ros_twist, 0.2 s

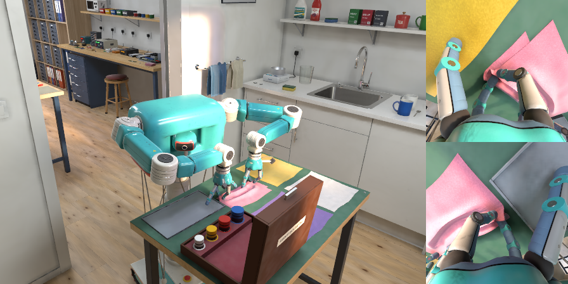R 339 31 15, 0 0 -100, -97 -23 0, 2, tips 0 -8 124, 96 0 109, 0 8 124, -96 0 109. L 308 237 12, 1 -1 -100, 97 23 0, 1, tips 0 8 121, 75 0 122, 0 -6 119, -76 0 122. Base. Camera 1352 -756 847, -74 53 -41, 58 82 2

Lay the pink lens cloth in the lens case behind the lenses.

right_twist: {linear: {x: 0.000, y: 0.000, z: 0.000}, angular: {x: 0.00, y: 0.00, z: 0.00}}
right_gripper: {position: 0.000}
right_thumb: {thumb_x: 0.000, thumb_y: -0.002, thumb_z: 0.000}
right_index: {index_x: 0.000, index_y: 0.000, index_z: 0.000}
right_middle: {middle_x: 0.000, middle_y: -0.014, middle_z: 0.007}
right_ring: {ring_x: 0.000, ring_y: 0.000, ring_z: 0.000}
left_twist: {linear: {x: 0.000, y: 0.000, z: 0.000}, angular: {x: 0.00, y: 0.00, z: 0.00}}
left_gripper: {position: 0.000}
left_thumb: {thumb_x: 0.000, thumb_y: 0.000, thumb_z: 0.000}
left_index: {index_x: 0.000, index_y: 0.000, index_z: 0.000}
left_middle: {middle_x: 0.000, middle_y: 0.000, middle_z: 0.000}
left_ring: {ring_x: 0.000, ring_y: 0.000, ring_z: 0.000}
cmd_vel: {linear: {x: 0.000, y: 0.000}, angular: {z: 0.00}}
